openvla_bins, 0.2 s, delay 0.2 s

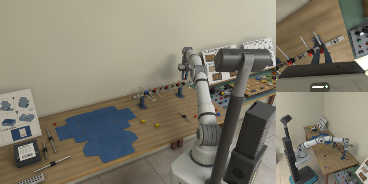R 370 -110 1926, -2 87 49, 99 -4 12, 15. Base. Camera 1003, 2 -87 -49

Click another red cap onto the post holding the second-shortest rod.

128 128 128 128 128 128 16 128 128 128
